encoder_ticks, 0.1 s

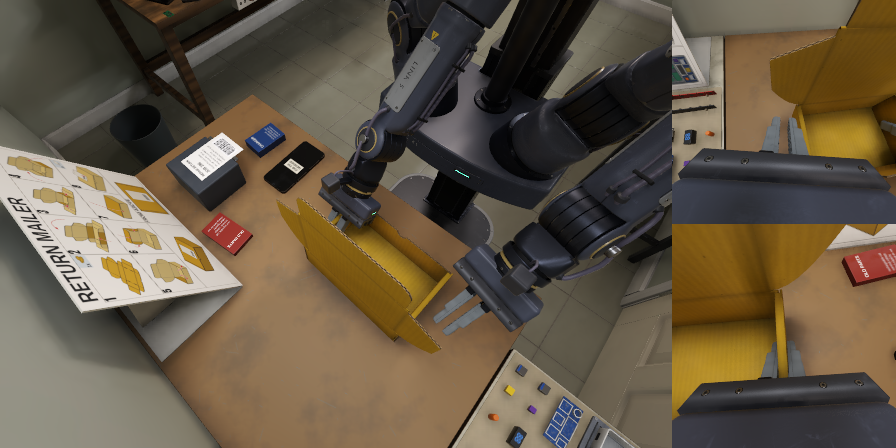R joints -62 62 -50 115 -40 -7 77, 511 -53 26, 60 -2 -80, -3 -100 0, 9. L joints -4 20 -9 119 -39 -1 13, 529 214 125, 67 -17 -73, -25 -97 1, 11. Torso joints 515. Base. Camera 713 165 643, -33 -33 -88, -68 74 -2
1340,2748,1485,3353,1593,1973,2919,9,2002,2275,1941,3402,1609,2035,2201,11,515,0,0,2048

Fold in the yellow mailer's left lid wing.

1322,2780,1462,3357,1613,1945,2925,0,2253,2276,2191,3379,1553,2066,2162,11,515,0,0,2048
